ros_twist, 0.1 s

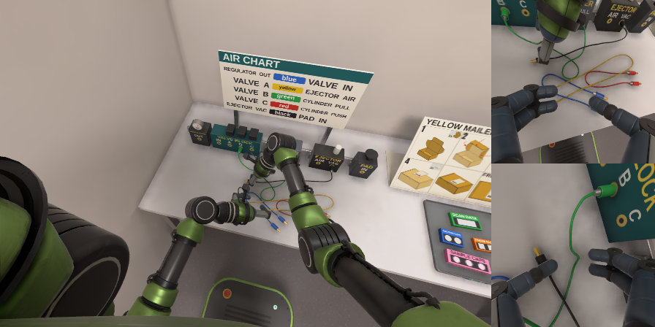R 590 97 35, 36 31 -88, 93 -21 30, 40, tips 0 -29 130, 12 28 131, -12 28 130. L 413 58 112, 61 -29 -73, -26 -95 15, 41, tips 0 30 129, 12 -28 131, -12 -28 130. Base. Camera 101 17 859, 52 13 -84, 24 -97 0

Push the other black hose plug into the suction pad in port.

right_twist: {linear: {x: -0.092, y: 0.002, z: -0.017}, angular: {x: 0.11, y: -0.34, z: 0.25}}
right_gripper: {position: 0.040}
right_thumb: {thumb_x: 0.000, thumb_y: 0.000, thumb_z: 0.000}
right_index: {index_x: 0.000, index_y: 0.000, index_z: 0.000}
right_middle: {middle_x: 0.000, middle_y: 0.000, middle_z: 0.000}
left_twist: {linear: {x: 0.000, y: 0.000, z: 0.000}, angular: {x: 0.00, y: 0.00, z: 0.00}}
left_gripper: {position: 0.041}
left_thumb: {thumb_x: 0.000, thumb_y: 0.000, thumb_z: 0.000}
left_index: {index_x: 0.000, index_y: 0.000, index_z: 0.000}
left_middle: {middle_x: 0.000, middle_y: 0.000, middle_z: 0.000}
cmd_vel: {linear: {x: 0.000, y: 0.000}, angular: {z: 0.00}}
